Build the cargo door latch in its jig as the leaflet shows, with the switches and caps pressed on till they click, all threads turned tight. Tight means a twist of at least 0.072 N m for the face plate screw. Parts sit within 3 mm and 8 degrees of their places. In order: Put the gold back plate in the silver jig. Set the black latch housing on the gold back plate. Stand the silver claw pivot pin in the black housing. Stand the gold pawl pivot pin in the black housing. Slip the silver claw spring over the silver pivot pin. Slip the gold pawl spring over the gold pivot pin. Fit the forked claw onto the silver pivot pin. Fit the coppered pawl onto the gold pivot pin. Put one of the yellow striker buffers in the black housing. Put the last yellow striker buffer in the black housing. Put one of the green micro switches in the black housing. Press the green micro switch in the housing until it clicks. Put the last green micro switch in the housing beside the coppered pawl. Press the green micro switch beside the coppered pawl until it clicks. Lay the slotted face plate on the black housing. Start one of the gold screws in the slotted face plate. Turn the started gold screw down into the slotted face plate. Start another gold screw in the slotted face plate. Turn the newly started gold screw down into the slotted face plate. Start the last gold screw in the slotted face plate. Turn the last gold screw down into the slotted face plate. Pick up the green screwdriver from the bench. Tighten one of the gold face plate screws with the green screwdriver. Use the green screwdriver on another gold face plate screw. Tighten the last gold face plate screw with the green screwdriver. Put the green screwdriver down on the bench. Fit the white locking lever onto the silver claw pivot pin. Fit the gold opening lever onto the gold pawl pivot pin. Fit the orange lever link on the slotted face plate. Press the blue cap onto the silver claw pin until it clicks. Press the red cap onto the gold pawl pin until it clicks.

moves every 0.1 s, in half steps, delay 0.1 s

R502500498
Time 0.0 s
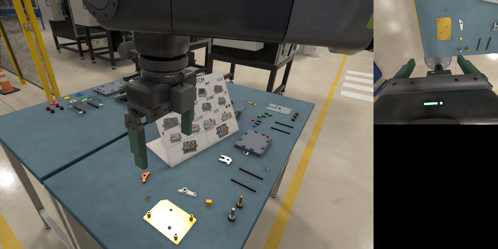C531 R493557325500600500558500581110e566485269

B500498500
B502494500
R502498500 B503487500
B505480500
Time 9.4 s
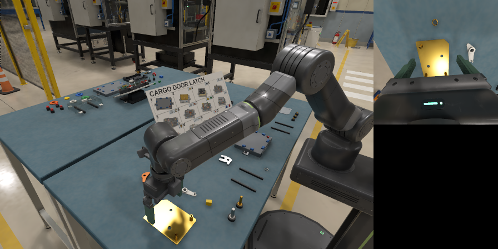C531 R489630347500600500559500581107e569533372

R518522480
R509528493
R504528498
R502522498500500500500
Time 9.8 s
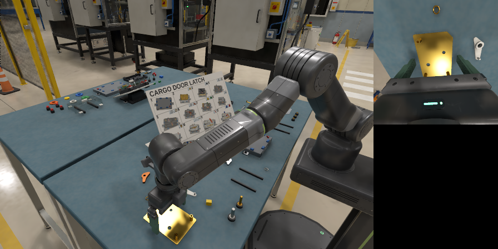C531 R491636344500600500559500581107e569535370

R502512500
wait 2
R502502502500500500460
R502502502500500500460
R502502502500500500460
hold
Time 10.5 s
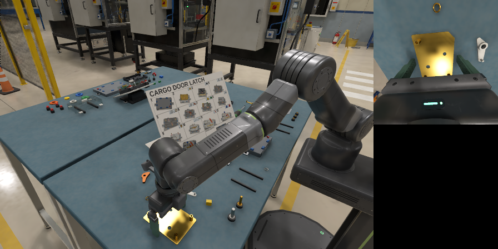C531 R491638344500600500559500581107e569535370

R504502500500500500460
R502502500500500500490
R502502500500500500490
R502502502500500500490
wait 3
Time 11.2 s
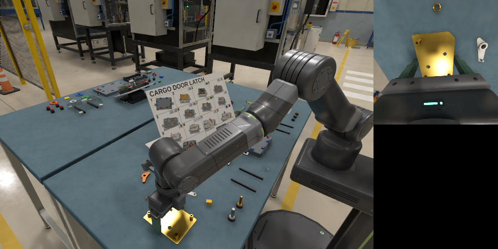C531 R491638344500600500559500581092e569535370

hold
R502476500
R504448502500502500500
R516424516500508500500
R534420536500516500500
R555446561500526500500
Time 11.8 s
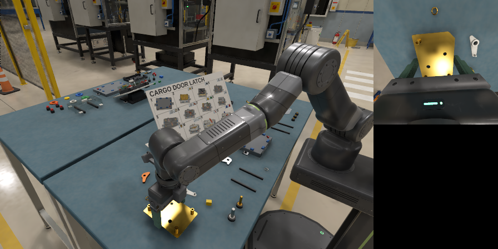C531 R493627347500600500562500578092e574526374

R572478579500534500500
R579494585500538500500
R583496586500540500500
R583496588500540500500
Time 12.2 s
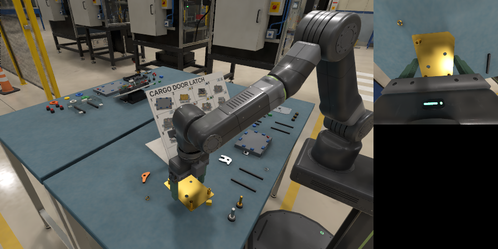C531 R506622361500600500578500562092e582514382

R581496588500540498500
R581496588500540498500
R581496588502540500500
R581496588502540500500
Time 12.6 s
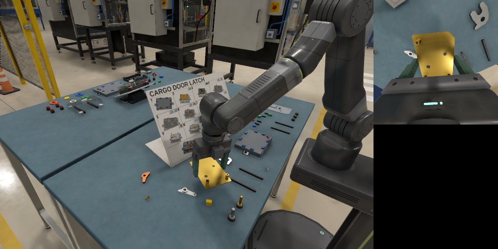C531 R524622381500600499594500535092e593502392

R581496588500540500500
R581496588500540500500
R583496588500540498500
R581496588500540498500
